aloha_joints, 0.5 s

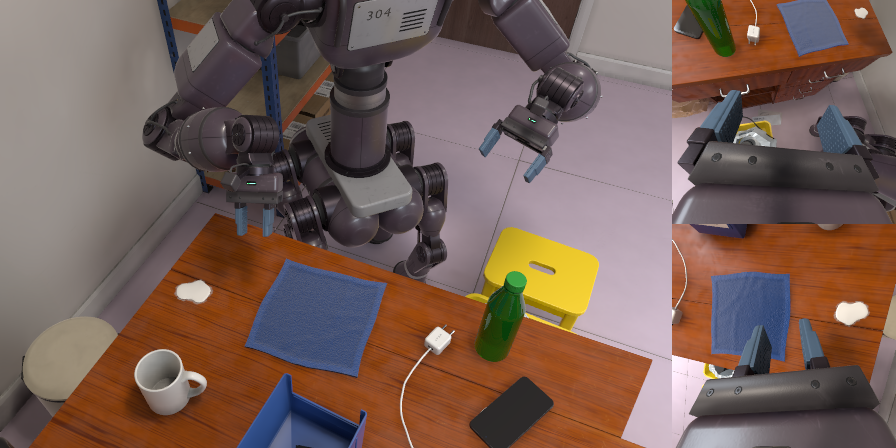R joints 9 46 11 136 -154 95 50, 510 -421 936, 58 -25 -78, -46 -89 -5, 37. L joints 39 40 -19 126 -114 69 -9, 559 87 980, 31 -75 -58, -92 -40 3, 94. Torso joints 187. Camera 1264 -556 1760, -63 25 -73, 37 93 0
[0.673, 0.704, -0.330, 2.203, -1.985, 1.200, -0.163, 1.00, 0.163, 0.806, 0.194, 2.366, -2.695, 1.663, 0.869, 0.40, 0.187]

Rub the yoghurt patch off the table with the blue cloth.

[0.672, 0.704, -0.329, 2.203, -1.984, 1.199, -0.164, 1.00, 0.377, 0.905, -0.038, 2.242, -2.687, 1.848, 1.174, 0.36, 0.187]
